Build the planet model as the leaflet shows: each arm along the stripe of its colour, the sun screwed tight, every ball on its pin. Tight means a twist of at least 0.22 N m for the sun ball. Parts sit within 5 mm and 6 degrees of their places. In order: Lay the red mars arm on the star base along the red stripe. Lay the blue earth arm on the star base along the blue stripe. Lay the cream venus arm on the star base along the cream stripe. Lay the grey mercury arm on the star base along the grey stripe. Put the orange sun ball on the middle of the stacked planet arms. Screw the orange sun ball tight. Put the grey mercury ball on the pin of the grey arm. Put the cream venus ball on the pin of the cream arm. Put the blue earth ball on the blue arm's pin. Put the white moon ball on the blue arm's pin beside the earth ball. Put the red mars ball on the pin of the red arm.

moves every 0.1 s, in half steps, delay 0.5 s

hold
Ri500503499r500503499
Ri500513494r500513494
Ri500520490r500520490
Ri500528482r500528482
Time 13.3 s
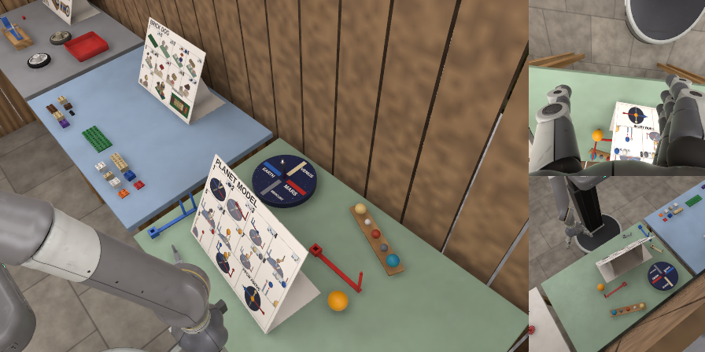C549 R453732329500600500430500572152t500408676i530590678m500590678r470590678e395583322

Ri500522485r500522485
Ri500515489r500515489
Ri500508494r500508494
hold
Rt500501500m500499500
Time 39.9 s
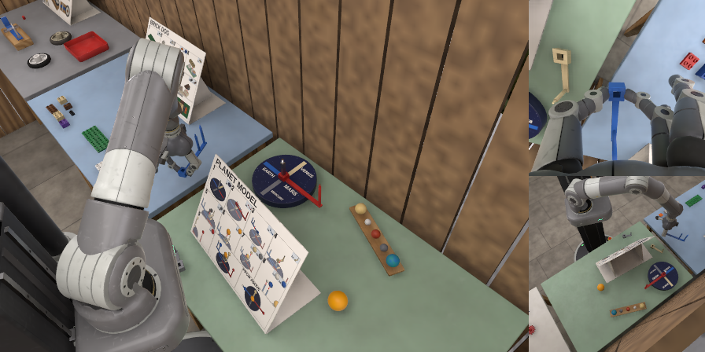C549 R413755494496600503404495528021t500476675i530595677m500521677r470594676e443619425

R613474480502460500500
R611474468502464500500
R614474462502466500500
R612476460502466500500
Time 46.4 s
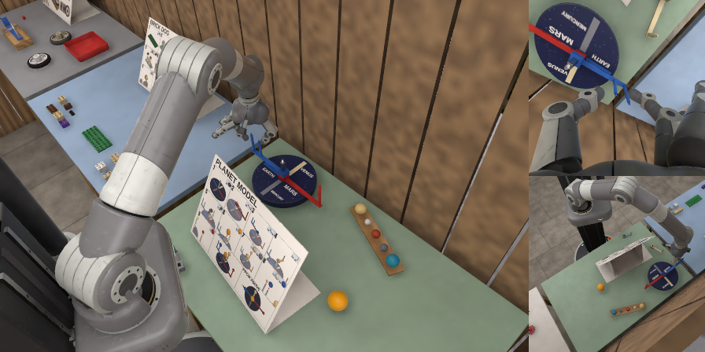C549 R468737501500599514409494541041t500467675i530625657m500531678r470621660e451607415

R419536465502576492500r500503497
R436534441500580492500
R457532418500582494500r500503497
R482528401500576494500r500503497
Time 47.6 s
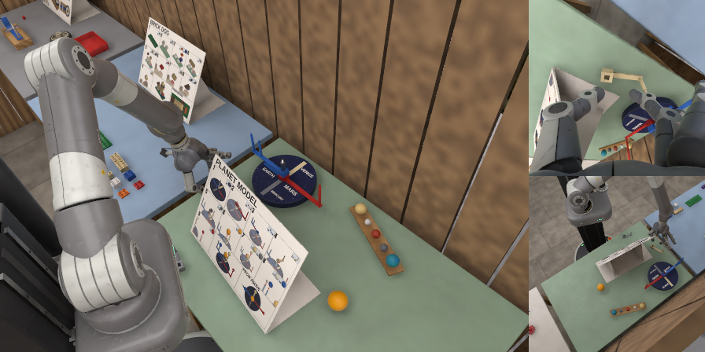C549 R432758470524597496544493590041t500467675i530625657m500531678r470616665e394610421

Rr500505496
Rr500505496
Rr500504496
Rr500503497
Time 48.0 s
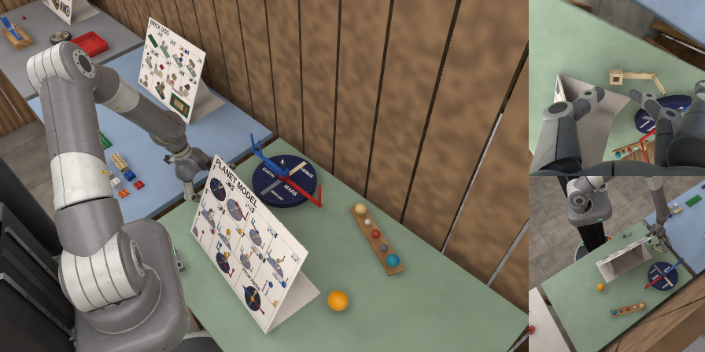C549 R432762468524597494548493587041t500467675i530625657m500531678r470618663e394612422

hold
hold
R500514500
R500528500
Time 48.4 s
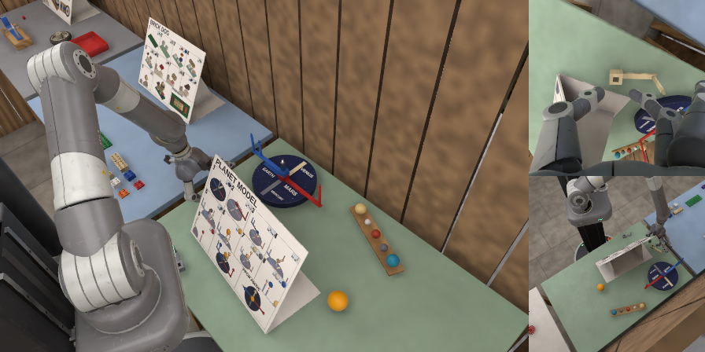C549 R432762468524597494548493587041t500467675i530625657m500531678r470622659e394612422

R500540500
R500544500
R500536500
R502522500
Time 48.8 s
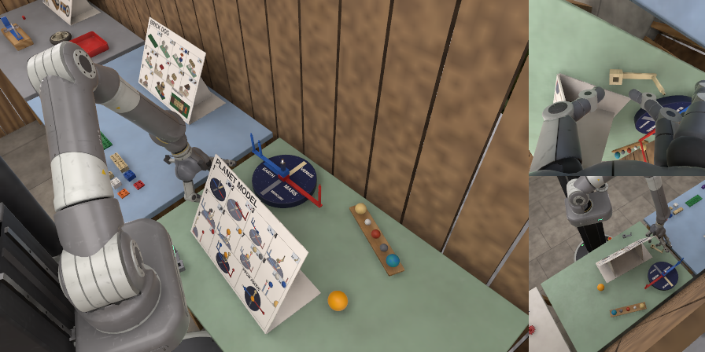C549 R432762468524597494548493587041t500467675i530625657m500531678r470624657e394613423

R500510500
hold
hold
hold
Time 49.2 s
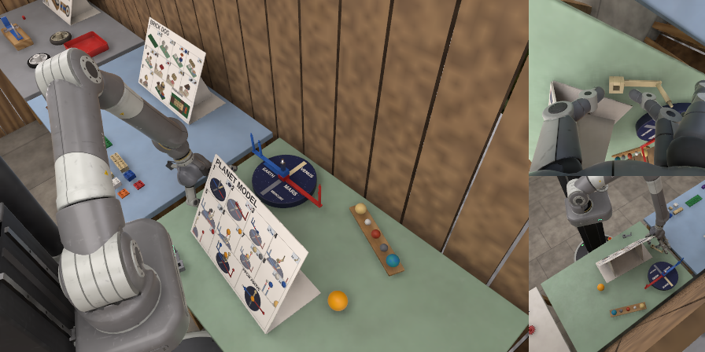C549 R432771468524597494548494587041t500467675i530625657m500531678r470624657e394620426

Rt500508500m500492500
Rt500511500m500489500
Rt500504500m500497500
Rt500505499i500498502m500492498r500498502
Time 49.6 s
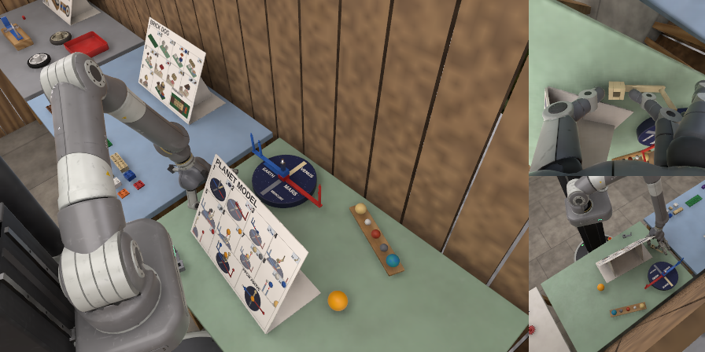C549 R432773468524597494548493587041t500467675i530625657m500531678r470624657e394621427

Rt500510496i500493506m500484494r500493506
Rt500516494m500475490
Rt500510497i500492506m500485495r500492506
Rt500507498i500492506m500491497r500492506
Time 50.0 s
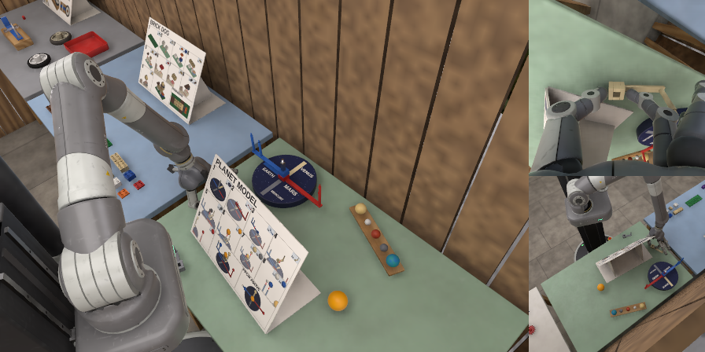C549 R432773468524597494548493587027t500474676i530625657m500524678r470624657e394621427

Ri500492506r500492506
Ri500492505r500492505
Ri500492505m500490497r500492505
R502492500i500492505r500492505
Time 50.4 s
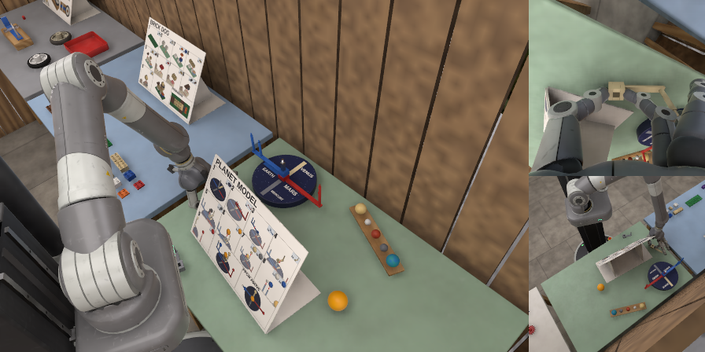C549 R432773468524597494548493587022t500475675i530618663m500521677r470618663e394621427

R502482502i500492505r500492505
R503464514i500492505r500492505
R509442530500502498500
R514424547
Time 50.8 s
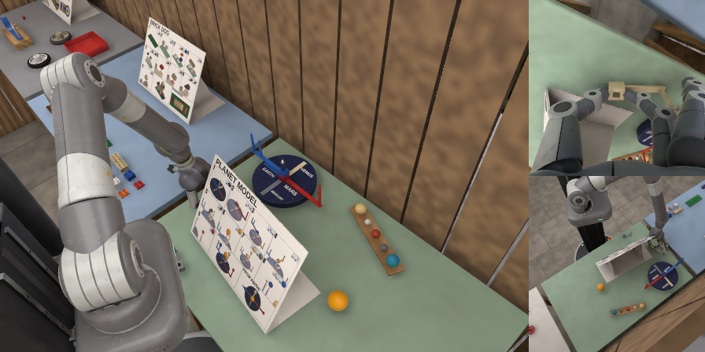C549 R432773468524597494548493587023t500475675i530608669m500521677r470608669e394621427

R516414557500502500500t500508498i500499500m500488496r500499500
R522408559t500507498m500490497
R522408559498504500500t500509498m500487496
R526408557498506500500t500511497i500498501m500484495r500498500
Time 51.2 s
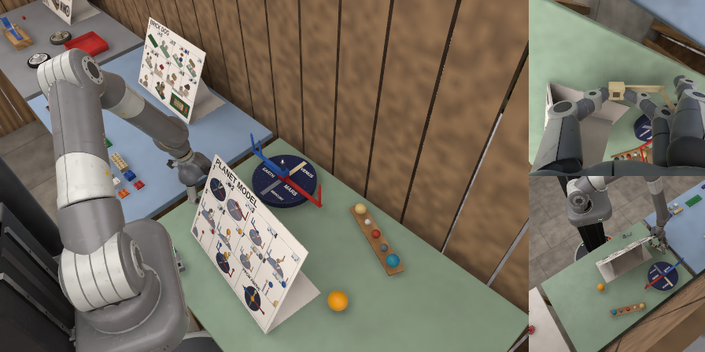C549 R433765471525597494548493587023t500475675i530599675m500522677r470599675e395616425

R538412556500506500500t500513496i500497501m500481493r500497501
R558426542500510500500t500514495m500478491
R583448521500514500500t500516494m500475490
R598476500500518500500t500517494m500474489
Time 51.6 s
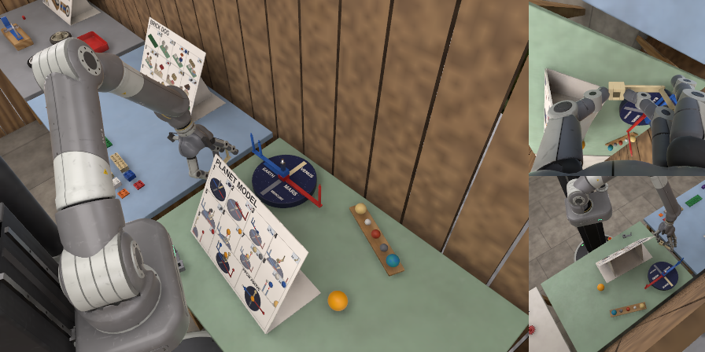C549 R437746484524597494550493586023t500475675i530598675m500522677r470598675e399609422

R605504482500520500500t500514495i500499500m500478491r500499500
R605520474500518500500t500509497i500498501m500486495r500498501
R609524474500516500500t500506498m500490497
R609520482500514500500i500500501
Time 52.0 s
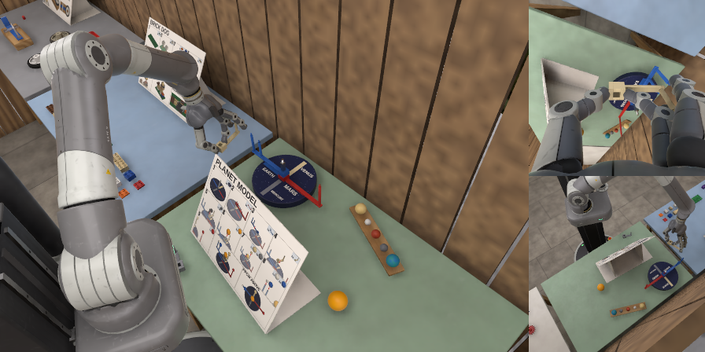C549 R450729493524597492556493582022t500476675i530595676m500521677r470595676e406607422

R606516494500512500500i500501500r500501500
R588520499502510498500
R560526500502506498500
R532526501t500509497m500486495e516528513
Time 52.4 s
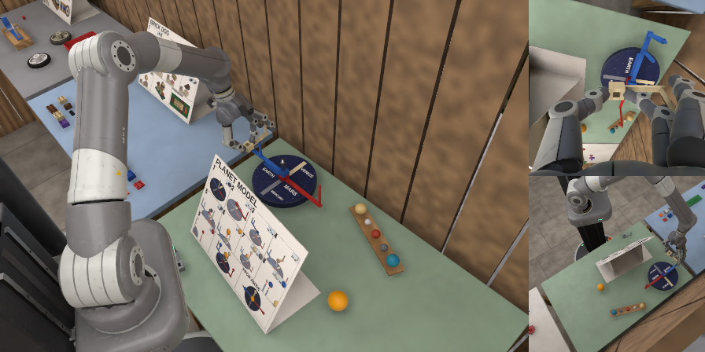C549 R473732488522597488567494574023t500476675i530594677m500522677r470594677e419610424

R512522500t500511497m500483494
R500514500t500507498m500489496r500499500
hold
hold
